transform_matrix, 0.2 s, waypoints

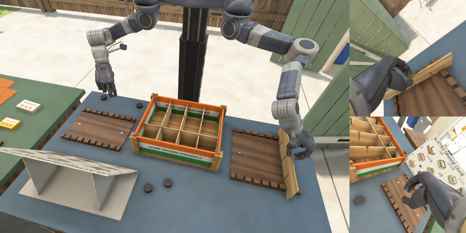R 420 -281 173, 0 0 -100, 87 50 0, 17, tips 15 31 124, 23 63 125, 7 63 125, -10 40 66, -21 39 59. L 517 518 106, 0 0 -100, 0 -100 0, 13, tips 15 -33 124, 23 -61 125, 6 -61 125, -9 -40 66, -21 -39 59. Base. Camera 1024 159 749, -67 -16 -73, -24 97 1
right matrix: -0.500 0.866 0.002 0.420 0.866 0.500 -0.001 -0.281 -0.002 0.002 -1.000 0.173; gripper: 0.017; thumb: 0.015 0.031 0.124; index: 0.023 0.063 0.125; middle: 0.007 0.063 0.125; ring: -0.010 0.040 0.066; little: -0.021 0.039 0.059
left matrix: 1.000 -0.003 -0.002 0.517 -0.003 -1.000 -0.003 0.518 -0.002 0.003 -1.000 0.106; gripper: 0.013; thumb: 0.015 -0.033 0.124; index: 0.023 -0.061 0.125; middle: 0.006 -0.061 0.125; ring: -0.009 -0.040 0.066; little: -0.021 -0.039 0.059
base: 0.000 0.000 0.000

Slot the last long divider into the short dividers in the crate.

right matrix: -0.500 0.866 0.002 0.420 0.866 0.500 -0.001 -0.282 -0.002 0.002 -1.000 0.173; thumb: 0.015 0.030 0.124; middle: 0.007 0.063 0.126; ring: -0.010 0.041 0.065
left matrix: 1.000 -0.003 -0.003 0.517 -0.004 -1.000 -0.002 0.519 -0.003 0.002 -1.000 0.096; index: 0.024 -0.060 0.125; little: -0.021 -0.039 0.060
